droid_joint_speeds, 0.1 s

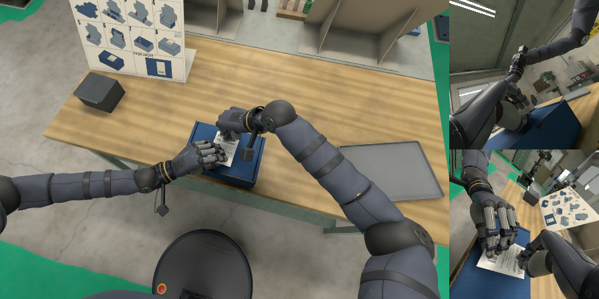R joints 56 26 -67 90 74 -58 -22, 525 12 955, 1 5 -100, 25 97 5, 0, tips 14 39 124, 22 48 125, 4 50 124, -13 51 121, -28 53 109. L joints 28 46 -78 103 56 32 -10, 447 13 954, 47 -75 -46, -34 33 -88, 14, tips 15 -32 124, 21 -61 125, 4 -61 125, -13 -61 122, -27 -64 109. Torso joints 789. Base. Camera 254 -60 1527, 37 11 -92, 28 -96 -1

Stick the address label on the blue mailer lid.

[-0.10, -0.03, -0.04, -0.10, -0.04, 0.10, -0.09, 1.00, 0.000, 0.000, 0.000, 0.000, 0.000, 0.000, 0.000, 0.000, 0.000, 0.000, 0.000, 0.000, 0.000, 0.000, 0.000, 0.00, 0.00, 0.00, 0.00, 0.00, 0.01, 0.01, 0.86, 0.000, 0.000, 0.000, 0.000, 0.000, 0.000, 0.000, 0.000, 0.000, 0.000, 0.000, 0.000, 0.000, 0.000, 0.000, 0.000, 0.000, 0.000, 0.00]
